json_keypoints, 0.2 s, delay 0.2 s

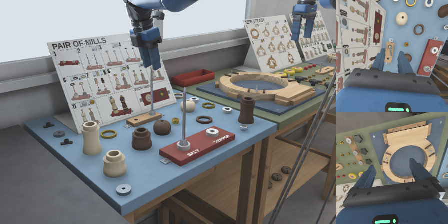R 445 -577 229, 0 0 -100, 0 100 0, 94. L 642 40 179, 0 -25 -97, -100 1 0, 36. Base. Camera -141 687 422, 68 -63 -38, -67 -74 0
{"right": {"points": [445.3, -576.7, 348.5, 445.3, -633.7, 228.5, 445.3, -519.7, 228.5]}, "left": {"points": [642.4, 70.9, 294.9, 614.0, 40.5, 178.8, 670.5, 40.0, 178.9]}, "base": [0.0, 0.0, 0.000]}

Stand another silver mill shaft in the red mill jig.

{"right": {"points": [445.8, -576.9, 348.2, 445.7, -633.9, 228.2, 445.7, -519.9, 228.2]}, "left": {"points": [642.8, 70.4, 247.5, 614.4, 40.0, 131.5, 670.9, 39.6, 131.5]}, "base": [-0.1, 0.0, 0.000]}
